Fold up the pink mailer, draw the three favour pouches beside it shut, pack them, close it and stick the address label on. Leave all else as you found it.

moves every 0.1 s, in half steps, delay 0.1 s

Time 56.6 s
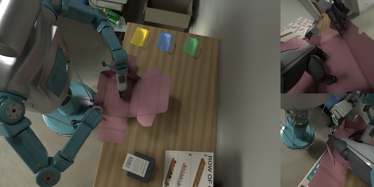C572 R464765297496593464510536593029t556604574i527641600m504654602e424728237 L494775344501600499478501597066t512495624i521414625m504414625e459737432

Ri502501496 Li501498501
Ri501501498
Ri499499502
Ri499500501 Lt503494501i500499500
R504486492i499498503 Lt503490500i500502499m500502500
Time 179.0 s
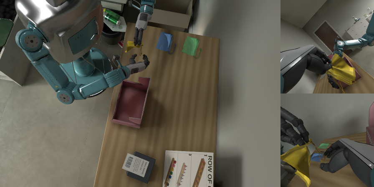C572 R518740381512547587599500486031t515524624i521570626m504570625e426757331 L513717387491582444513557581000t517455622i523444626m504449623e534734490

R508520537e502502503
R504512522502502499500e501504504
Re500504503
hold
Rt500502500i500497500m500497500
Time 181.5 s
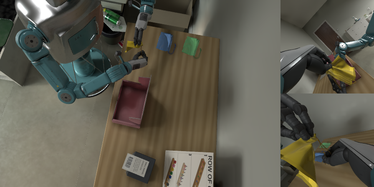C572 R520743387514546588599500485000t514545624i521551626m505547624e427757332 L513717387491582444513557581000t517455622i523444626m504449623e534735490

Ri498475487
hold
hold
Ri497476487
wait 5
R484484472484500502500
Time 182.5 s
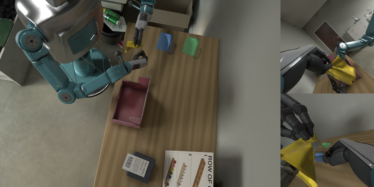C572 R520743387514546588599500485000t514546623i521550625m505546624e427757332 L513717387491582444513557581000t517455622i523444626m504449623e534735490

R469466443466500505500
R461456429460500508500
R462458431460500508500
R464460437460500508500
R468460444460500508500
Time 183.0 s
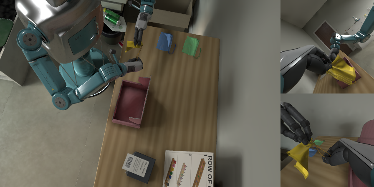C572 R512736372511570570599500484000t514546623i521550625m505546624e426745320 L513717387491582444513557581000t517455622i523444626m504449623e534735490

R473460455460498508500
R478462461460498508500
R482462466460500508500
R481462469459500506500
R481464469459500506500
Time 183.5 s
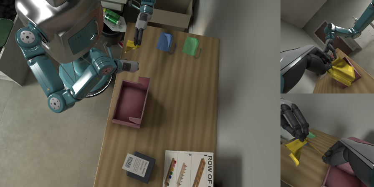C572 R505726360506591541599500484000t514546623i521550625m505546624e428728312 L513717387491582444513557581000t517455622i523444626m504449623e534735490

R479466466462500506500
R477474457474500505500
R476484448485500504500
R478494451
R482498461
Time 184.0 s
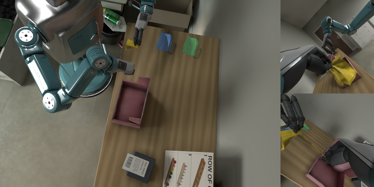C572 R499720348503598518599500484000t514546623i522550626m505546624e427716309 L513717387491582443513557581000t517455622i523444626m504448624e534735490

R486500468
R489500473500500500500
R494500482
hold
Li496525488
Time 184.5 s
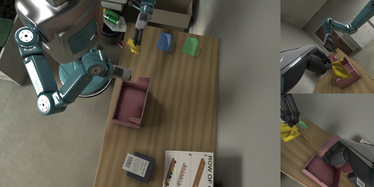C572 R497720342503598518599500485000t515547623i522551626m505546624e422717306 L512717387491582443513557581000t517455622i523443626m504448624e534735490

R499502498
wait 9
L504500509e498490517
L508500517
L510500523
R500500497 L510500523m500509495
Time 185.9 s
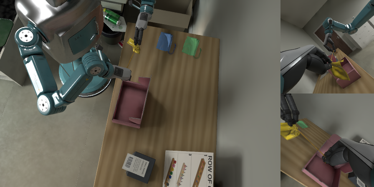C572 R497720342502598518599500485000t515547623i522551626m505546624e422717306 L513717388491582443513557581000t517455622i523443626m504448624e534734492

hold
L504498509m501510495
Li496526488
L501500502t505477487i496526487
hold
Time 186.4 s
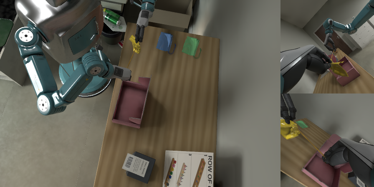C572 R497720342502598518599500485000t515547623i522551626m505546624e422717306 L514717391491582443513557581000t515451620i523443626m505451623e533732496

hold
Li496527487
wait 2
L506500511
L511500522
L513500527
L512500526t505476487
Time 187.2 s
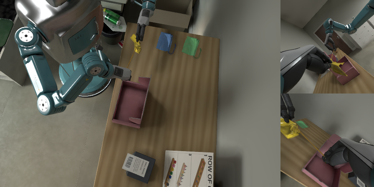C572 R497720342503598518599500485000t515547623i522551626m505546624e422717306 L515717393491582443513557581000t515451621i523443627m505451623e532732499

L508500517
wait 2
Lm500508496
R500498497499500498500t505530483
R504492509496502495500t504520489i498483491m500497496 Lt505477486
R509484521494502492500t502500498i499498497m499509501 Lt505477486i496529486
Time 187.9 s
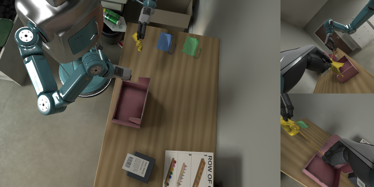C572 R497720342503598517599500485000t515547623i522551626m505546624e422717306 L516717396491582443513557581000t515450621i523442627m504451623e530730503

R513478530493502488500t501486501i500511500m499514501
R514478535493502488500t501483502i501509500m500513502
R513478537493502488500t500487502m500510501
R513480533492502489500
R509488521
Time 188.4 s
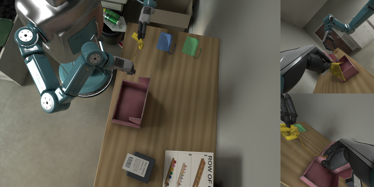C572 R500715349512599511598490484013t515533624i521562626m504560625e427714308 L517717396491582444513557581000t514450621i522442627m504451623e530730503

hold
hold
hold
hold
hold
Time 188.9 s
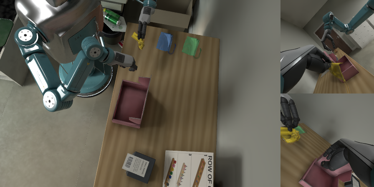C572 R501713352515599508598487483016t515532624i521563626m504562625e429713309 L517717396491582444513557581000t514450621i522442627m504451623e530730503

hold
hold
Rt500499500i500502500m500499500
Rt500490502i499512502m500494496
Rt500474503i497528502m501482476
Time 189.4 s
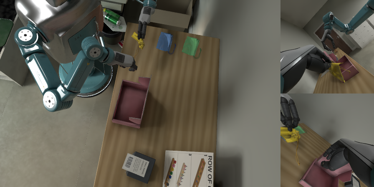C572 R501713352515599509598487483016t515531624i521563626m504562625e429713309 L517717396491582444513557581000t514450621i522442627m504451623e530730503

Rt501466500i496534499m502481459
Rt500467496i495529495m502491461
Rm501498477
hold
Rm500500495
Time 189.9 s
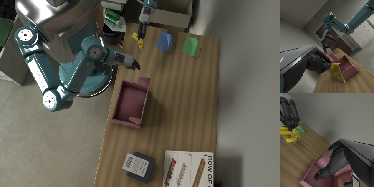C572 R501713352515599509598487483066t515491624i516603624m506543579e429713309 L517717396491582444513557581000t514450621i522442627m504451623e530730503

Ri500501500
Rm500501498
hold
hold
hold
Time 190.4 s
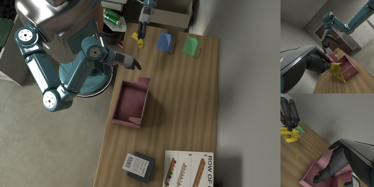C572 R501713352515599509598487483072t515488623i515606623m506543575e429713309 L517717396491582444513557581000t514450621i522442627m504451623e530730503

hold
hold
hold
hold
hold
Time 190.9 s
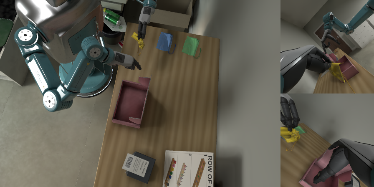C572 R501713352515599509598487483072t515488623i515606623m506543575e429713309 L517717396491582444513557581000t514450621i522442627m504451623e530730503

hold
hold
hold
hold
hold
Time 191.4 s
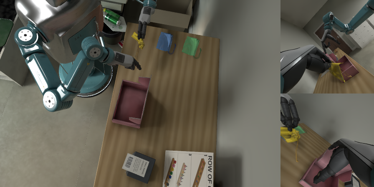C572 R501713352515599509598487483072t515488623i515606623m506543575e429713309 L517717396491582444513557581000t514450621i522442627m504451623e530730503

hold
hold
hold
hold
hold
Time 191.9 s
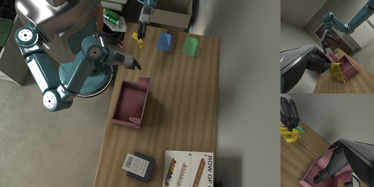C572 R501713352515599509598487483072t515488623i515606623m506543575e429713309 L517717396491582444513557581000t514450621i522442627m504451623e530730503

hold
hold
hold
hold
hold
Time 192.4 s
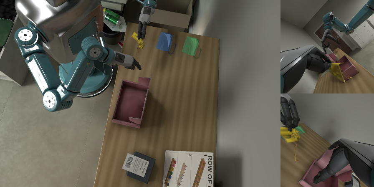C572 R501713352515599509598487483072t515488623i515606623m506543575e429713309 L517717396491582444513557581000t514450621i522442627m504451623e530730503

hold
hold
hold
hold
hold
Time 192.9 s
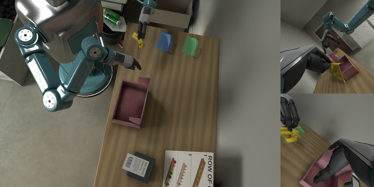C572 R501713352515599509598487483072t515488623i515606623m506543575e429713309 L517717396491582444513557581000t514450621i522442627m504451623e530730503

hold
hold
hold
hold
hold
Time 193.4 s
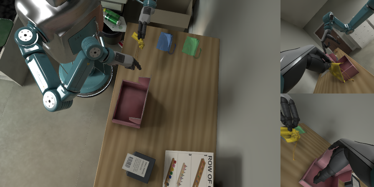C572 R501713352515599509598487483072t515488623i515606623m506543575e429713309 L517717396491582444513557581000t514450621i522442627m504451623e530730503

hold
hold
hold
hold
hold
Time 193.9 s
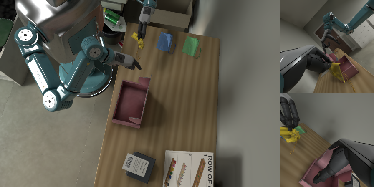C572 R501713352515599509598487483072t515488623i515606623m506543575e429713309 L517717396491582444513557581000t514450621i522442627m504451623e530730503

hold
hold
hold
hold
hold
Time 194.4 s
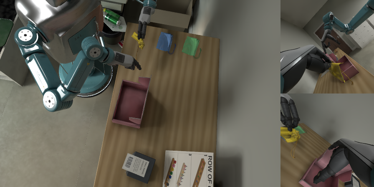C572 R501713352515599509598487483072t515488623i515606623m506543575e429713309 L517717396491582444513557581000t514450621i522442627m504451623e530730503

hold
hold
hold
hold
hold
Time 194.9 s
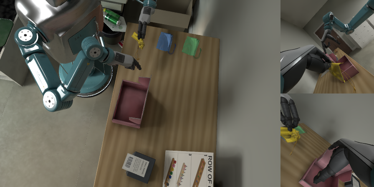C572 R501713352515599509598487483072t515488623i515606623m506543575e429713309 L517717396491582444513557581000t514450621i522442627m504451623e530730503

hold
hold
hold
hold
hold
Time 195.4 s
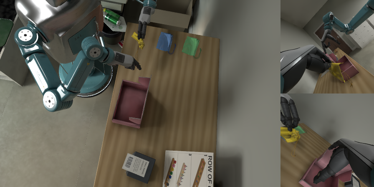C572 R501713352515599509598487483072t515488623i515606623m506543575e429713309 L517717396491582444513557581000t514450621i522442627m504451623e530730503

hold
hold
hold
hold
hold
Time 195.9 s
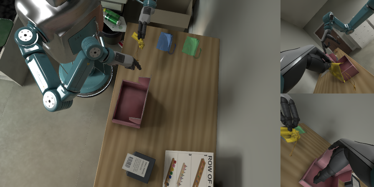C572 R501713352515599509598487483072t515488623i515606623m506543575e429713309 L517717396491582444513557581000t514450621i522442627m504451623e530730503

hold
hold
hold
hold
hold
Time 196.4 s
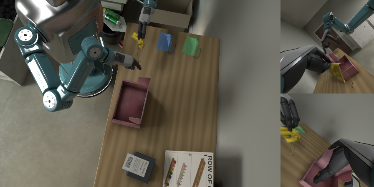C572 R501713352515599509598487483072t515488623i515606623m506543575e429713309 L517717396491582444513557581000t514450621i522442627m504451623e530730503

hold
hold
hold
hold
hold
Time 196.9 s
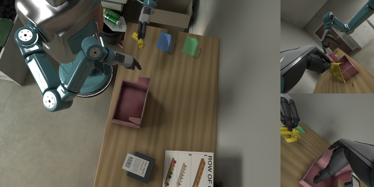C572 R501713352515599509598487483072t515488623i515606623m506543575e429713309 L517717396491582444513557581000t514450621i522442627m504451623e530730503

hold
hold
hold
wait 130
Ri502500500m499501511
Ri504500500m498510531
